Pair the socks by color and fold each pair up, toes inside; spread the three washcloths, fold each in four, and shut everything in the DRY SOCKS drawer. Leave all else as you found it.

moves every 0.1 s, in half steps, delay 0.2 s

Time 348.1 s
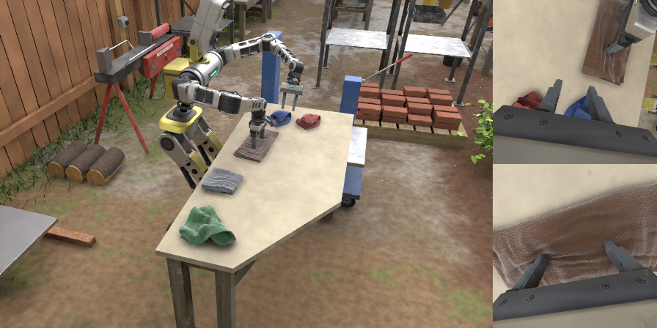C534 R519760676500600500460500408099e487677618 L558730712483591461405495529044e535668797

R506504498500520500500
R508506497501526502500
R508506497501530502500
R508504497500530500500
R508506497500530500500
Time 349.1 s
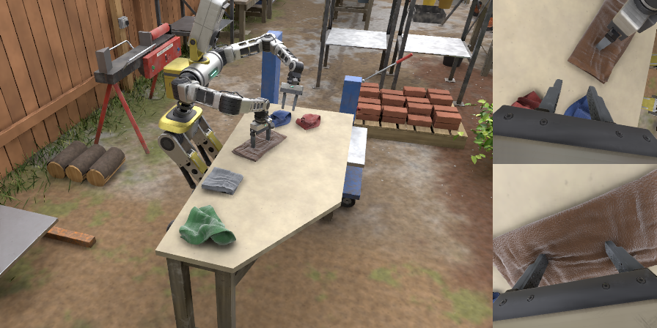C534 R523760675500600500429500430099e487678619 L558730712483591461405495529044e535668797

R509504499500530500500 Le499494498
R508506497500530500500
R509506496500530500500
R509504496500530500500
R509506499500530500500
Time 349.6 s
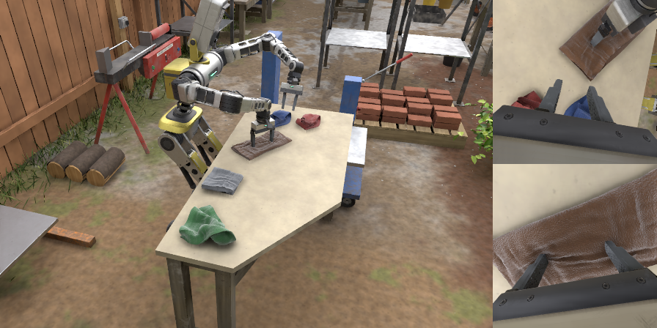C534 R525760675500600500414500450099e488678619 L558730712483591461405495530044e535668797

R509506499500530500500
R508504497500530500500
R508506497500530500500
R508506497500530500500
R508504497500530500500
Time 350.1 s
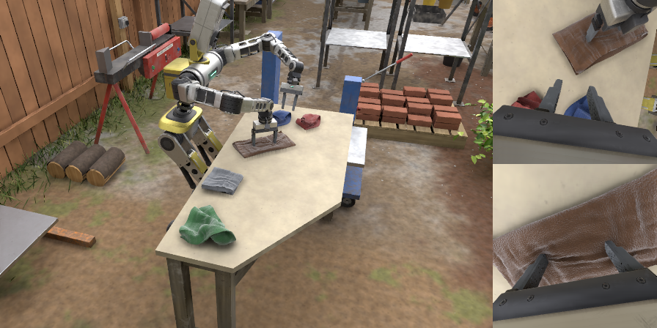C534 R527760674500600499404500474099e488678620 L558730712483591461405495530044e535668797

R508506497500528500500
R509506499502528499500
R509504499502530499500
R509504496500530500500
R511506498500530500500
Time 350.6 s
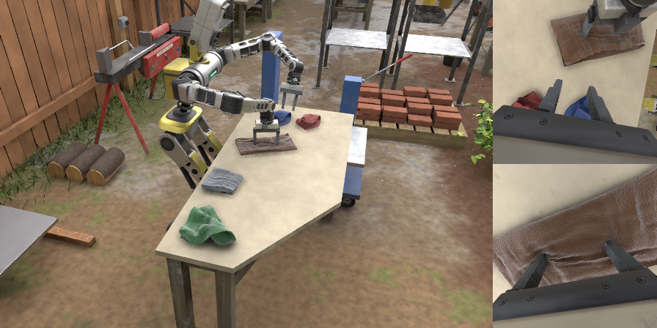C534 R529760674500600500400500498099e489679620 L558730712483591461405495529044e535668797

R511506498500530500500
R508504497500530500500
R508504497500530500500
R511506498500530500500
R511506498500528500500
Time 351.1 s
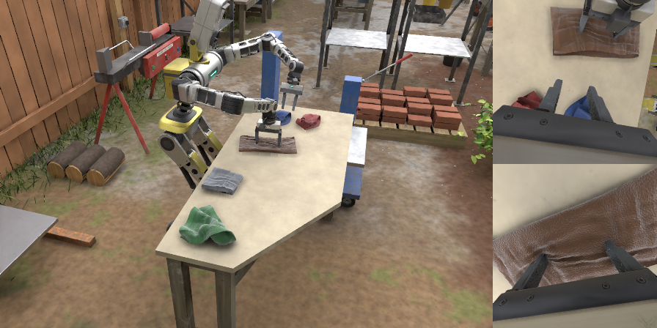C534 R532760674500600500403500524099e489679621 L558730712483591461405495529044e535668797

R508504497500524500500
R503506498500518500500
R502506499500510500500
hold
hold
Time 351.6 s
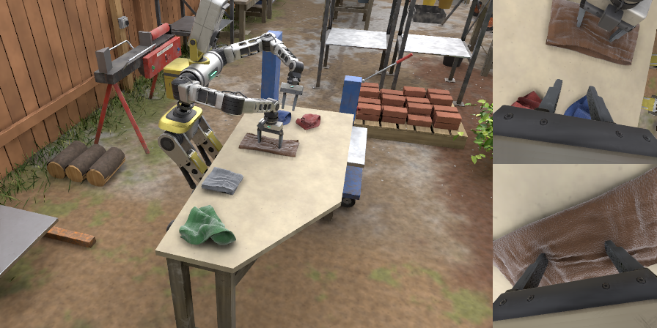C534 R534760673500600500410500544099e490680622 L558730712483591461405495529044e535668797

R499498498
R499488498
R499478498
R500472500500502500500
R500480500e498480501
